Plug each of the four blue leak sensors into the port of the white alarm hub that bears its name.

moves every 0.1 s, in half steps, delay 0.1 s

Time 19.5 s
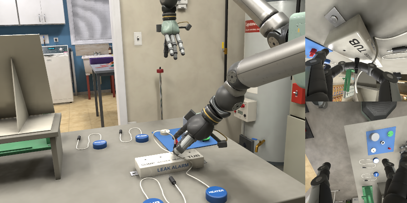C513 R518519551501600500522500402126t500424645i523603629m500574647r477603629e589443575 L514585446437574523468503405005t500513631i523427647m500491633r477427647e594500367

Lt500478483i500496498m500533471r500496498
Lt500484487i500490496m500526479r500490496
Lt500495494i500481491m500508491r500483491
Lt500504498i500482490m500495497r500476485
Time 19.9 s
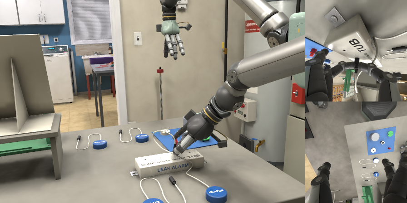C513 R518519551501600500522500402126t500424645i523603629m500574647r477603629e589443575 L514585446437574523468503405005t500513631i523420644m500490633r477421644e594500367

Lt500505499i500485490m500492498r500481487
Lt500506499m500492499r500487490
Li500493495m500495500
Lt500501500m500499500
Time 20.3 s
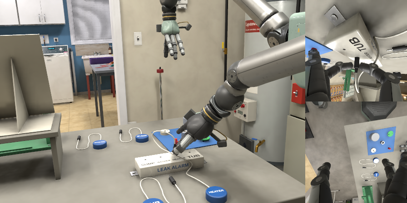C513 R519519551501600500522500402126t500424645i523603629m500574647r477603629e589443575 L514584446437574523468503405017t500518629i523405636m500483630r477399630e594499367

hold
Li500495496
hold
hold
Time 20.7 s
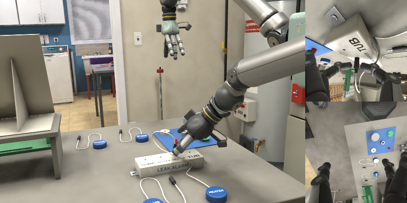C513 R518519551501600500522500402126t500424645i523603629m500574647r477603629e589443575 L514585446437574523468503405018t500518629i523398630m500483630r477397629e594499367

L516490496502498499500t500503500m500498500
L528480493507496496500e513490483
L536472494525484491500e524494470
L539470496541470484500t500501500e532504463
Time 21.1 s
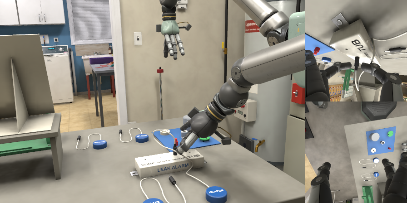C513 R518519551501600500522500402126t500424645i523603629m500574647r477603629e589442575 L519581445438574526474512404022t500521629i523399630m500482630r477397629e597498363

L536474498547464478500e533512465
L527474499550462474500e531516469
L521476500552462470500e530516472
Re495502496 L519480501551462469500e527516475
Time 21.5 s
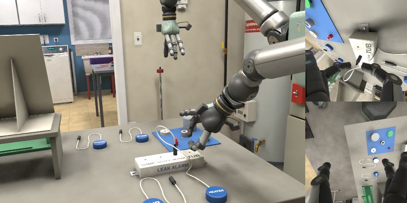C513 R518519551501600500522500402126t500424645i523603629m500574647r477603629e589442575 L525576445444574537506548413022t500521629i523399630m500481630r477397629e604501356

L515482498550462467500e525518479
L510482497549460465500e520518482
L505484493548462463500e519516485
L502486492546462460500
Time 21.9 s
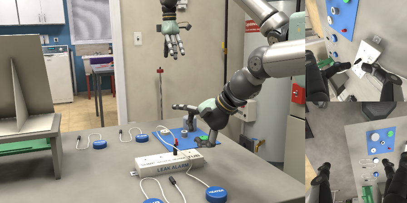C513 R518519551501600500522500402126t500424645i523603629m500574647r477603629e589442575 L527572445451572549544569442022t500521629i523399630m500481630r477397629e610504352

L498486488544462459500
L494486485543464458500
L490490478542464456500
L485490474539464455500
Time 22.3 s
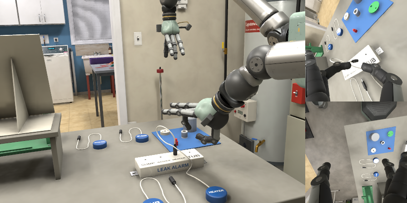C513 R518519551501600500522500402126t500424645i523603629m500574647r477603629e589442575 L526570442460570559577561481022t500521629i523399630m500481630r477397629e612508350

L480492468539466455500
L474496462538466453500e493510504
L466502452534468451500
L461510446530472455500
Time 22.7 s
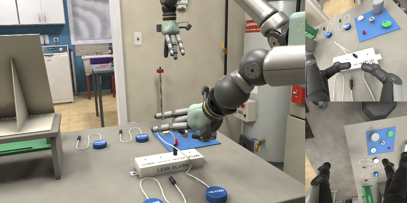C513 R519519550501600500522500402126t500424645i523603629m500574647r477603629e589442575 L520569433468566568594529516022t500521629i523399630m500481630r477397629e612510350

L453534437520480470500
L451554434508492486500
L463568450
L480566472
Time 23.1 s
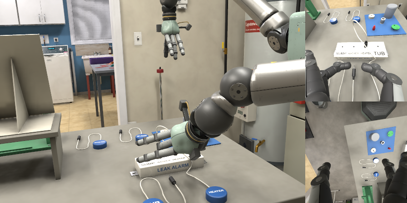C513 R518519550501600500522500402126t500424645i523603629m500574647r477603629e589442575 L510580421472563572596513526022t500521629i523399630m500481630r477397629e606515356

L494550490
L500530496
L500512500
hold
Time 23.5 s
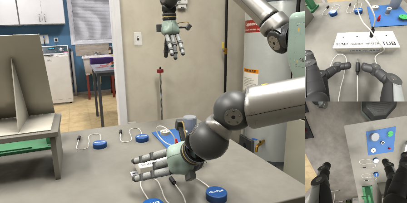C513 R519519550501600500522500402126t500424645i523603629m500574647r477603629e589442575 L508588420472563572596513526022t500521629i523399630m500481630r477397629e604518358

hold
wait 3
L503510498500498500500
L502524496
L502532496498498501500
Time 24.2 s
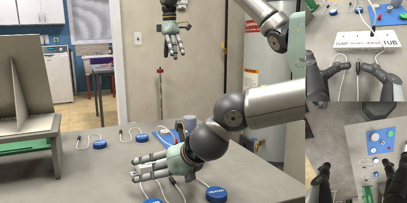C513 R519519551501600500522500402126t500424645i523603629m500574647r477603629e589442575 L508590419471564571595513527022t500521629i523399630m500481630r477397629e604520358

L502532499
L502526499
L503514501
L504506502
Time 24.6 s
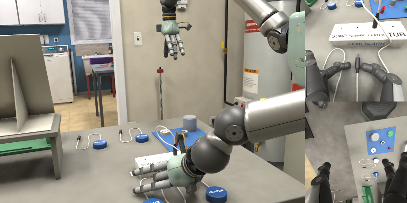C513 R518519550501600500522500402126t500424645i523603629m500574647r477603629e589442575 L508596419470564571595514527022t500521629i523399630m500481630r477397629e604522359

L503506501
hold
hold
Lt500497501m500503500
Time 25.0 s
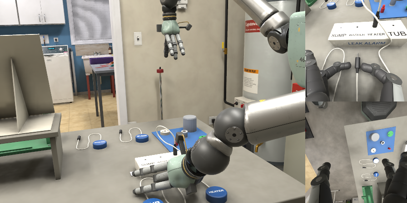C513 R519519551501600500522500402126t500424645i523603629m500574647r477603629e589442575 L508596419470564571595514527021t500520628i523399630m500481630r477397629e604523359

Lt500495501m500505500
hold
Lm500505500
Lt500497500m500505500
Lt500497500m500505500
